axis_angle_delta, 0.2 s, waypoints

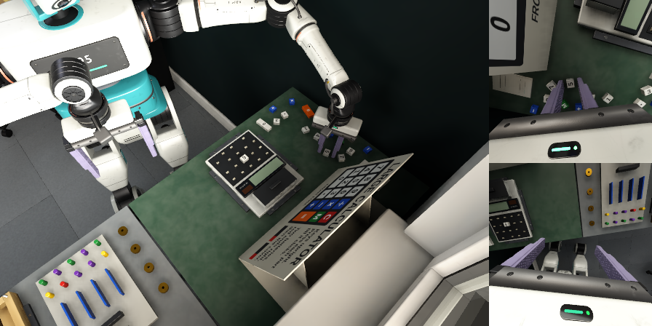R 373 8 254, 0 0 -100, 0 -100 0, 128. L 440 577 21, 0 0 -100, -77 -64 0, 35. Base. Camera 874 121 905, -49 19 -85, 41 91 -3

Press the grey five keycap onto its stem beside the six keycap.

left position: 0.0 0.0 -0.3; rotation: 0.36 -0.93 -0.08 0.1
base: 0.0 0.0 0.0
